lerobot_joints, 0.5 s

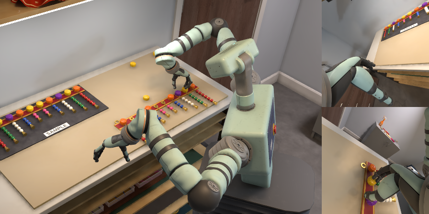R joints 124 80 -108 115 -109 135 -28, 401 -306 48, -1 0 -100, -86 -51 1, 37, tips 13 14 105, 19 63 105, 3 64 104. L joints 137 111 -95 123 115 -98 87, 474 374 182, 0 0 -100, -96 -29 0, 81, tips 13 10 103, 18 -89 104, 3 -90 105. Torso joints 132. Base. Camera 111 1371 1227, 17 -77 -61, -96 -28 9
{"right_j1.pos": 124.4, "right_j2.pos": 79.9, "right_j3.pos": -108.4, "right_j4.pos": 115.3, "right_j5.pos": -109.1, "right_j6.pos": 135.1, "right_j7.pos": -27.8, "right_grip.pos": 46, "right_thumb_x.pos": 13.1, "right_thumb_y.pos": 14.0, "right_thumb_z.pos": 104.7, "right_index_x.pos": 18.5, "right_index_y.pos": 63.4, "right_index_z.pos": 104.6, "right_middle_x.pos": 3.3, "right_middle_y.pos": 63.6, "right_middle_z.pos": 104.3, "left_j1.pos": 136.6, "left_j2.pos": 111.0, "left_j3.pos": -95.5, "left_j4.pos": 123.1, "left_j5.pos": 115.1, "left_j6.pos": -97.7, "left_j7.pos": 86.6, "left_grip.pos": 100, "left_thumb_x.pos": 12.7, "left_thumb_y.pos": 10.3, "left_thumb_z.pos": 103.3, "left_index_x.pos": 17.8, "left_index_y.pos": -89.0, "left_index_z.pos": 104.3, "left_middle_x.pos": 3.4, "left_middle_y.pos": -89.5, "left_middle_z.pos": 105.3, "t1.pos": 132.4, "forward.pos": 0.0, "left.pos": 0.0, "turn_left.pos": 0.0}

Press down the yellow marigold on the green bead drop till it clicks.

{"right_j1.pos": 122.5, "right_j2.pos": 79.9, "right_j3.pos": -107.8, "right_j4.pos": 115.3, "right_j5.pos": -108.9, "right_j6.pos": 132.8, "right_j7.pos": -26.3, "right_grip.pos": 49, "right_thumb_x.pos": 13.2, "right_thumb_y.pos": 13.7, "right_thumb_z.pos": 104.7, "right_index_x.pos": 16.9, "right_index_y.pos": 65.6, "right_index_z.pos": 106.2, "right_middle_x.pos": 3.6, "right_middle_y.pos": 65.7, "right_middle_z.pos": 106.0, "left_j1.pos": 136.7, "left_j2.pos": 110.5, "left_j3.pos": -95.4, "left_j4.pos": 122.6, "left_j5.pos": 115.3, "left_j6.pos": -97.9, "left_j7.pos": 86.7, "left_grip.pos": 100, "left_thumb_x.pos": 12.7, "left_thumb_y.pos": 10.3, "left_thumb_z.pos": 103.3, "left_index_x.pos": 17.8, "left_index_y.pos": -89.0, "left_index_z.pos": 104.3, "left_middle_x.pos": 3.4, "left_middle_y.pos": -89.5, "left_middle_z.pos": 105.3, "t1.pos": 131.1, "forward.pos": -0.2, "left.pos": 0.1, "turn_left.pos": 0.0}
